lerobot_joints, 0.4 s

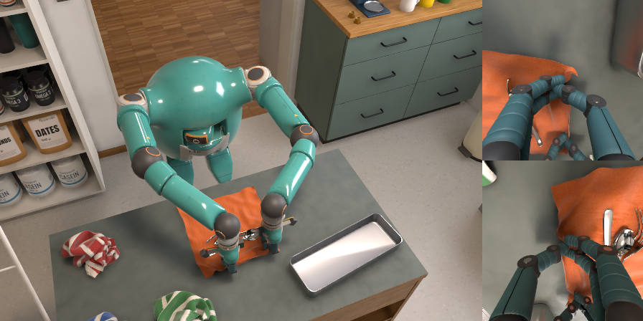R joints 129 32 -109 49 -57 78 38, 647 -70 880, -1 1 -100, -100 1 1, 0, tips 0 1 143, 12 10 144, -12 8 147. L joints 112 36 -70 59 -92 94 47, 630 72 879, 0 0 -100, 100 0 0, 0, tips 0 -7 139, 12 -4 143, -12 -7 143. Torso joints 388. Base. Camera 1252 -234 2101, -62 21 -76, 33 94 -1
{"right_j1.pos": 128.7, "right_j2.pos": 32.1, "right_j3.pos": -109.3, "right_j4.pos": 49.4, "right_j5.pos": -56.7, "right_j6.pos": 77.8, "right_j7.pos": 37.8, "right_grip.pos": 0, "right_thumb_x.pos": 0.0, "right_thumb_y.pos": 1.0, "right_thumb_z.pos": 142.8, "right_index_x.pos": 11.5, "right_index_y.pos": 10.2, "right_index_z.pos": 143.7, "right_middle_x.pos": -11.5, "right_middle_y.pos": 7.9, "right_middle_z.pos": 146.7, "left_j1.pos": 112.1, "left_j2.pos": 36.0, "left_j3.pos": -69.7, "left_j4.pos": 59.2, "left_j5.pos": -91.6, "left_j6.pos": 93.9, "left_j7.pos": 47.2, "left_grip.pos": 0, "left_thumb_x.pos": 0.0, "left_thumb_y.pos": -7.0, "left_thumb_z.pos": 138.5, "left_index_x.pos": 11.5, "left_index_y.pos": -4.1, "left_index_z.pos": 142.6, "left_middle_x.pos": -11.5, "left_middle_y.pos": -7.2, "left_middle_z.pos": 143.0, "t1.pos": 388.0, "forward.pos": 0.0, "left.pos": 0.0, "turn_left.pos": 0.0}

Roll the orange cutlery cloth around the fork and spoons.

{"right_j1.pos": 129.9, "right_j2.pos": 33.2, "right_j3.pos": -109.2, "right_j4.pos": 51.6, "right_j5.pos": -56.7, "right_j6.pos": 78.1, "right_j7.pos": 38.9, "right_grip.pos": 0, "right_thumb_x.pos": 0.0, "right_thumb_y.pos": 16.3, "right_thumb_z.pos": 133.1, "right_index_x.pos": 11.5, "right_index_y.pos": 0.7, "right_index_z.pos": 139.8, "right_middle_x.pos": -11.5, "right_middle_y.pos": -11.5, "right_middle_z.pos": 137.1, "left_j1.pos": 112.7, "left_j2.pos": 36.7, "left_j3.pos": -69.4, "left_j4.pos": 60.6, "left_j5.pos": -91.1, "left_j6.pos": 94.7, "left_j7.pos": 48.1, "left_grip.pos": 0, "left_thumb_x.pos": 0.0, "left_thumb_y.pos": -15.6, "left_thumb_z.pos": 132.6, "left_index_x.pos": 11.5, "left_index_y.pos": 4.9, "left_index_z.pos": 138.5, "left_middle_x.pos": -11.5, "left_middle_y.pos": 2.1, "left_middle_z.pos": 139.4, "t1.pos": 388.1, "forward.pos": 0.0, "left.pos": 0.0, "turn_left.pos": 0.0}
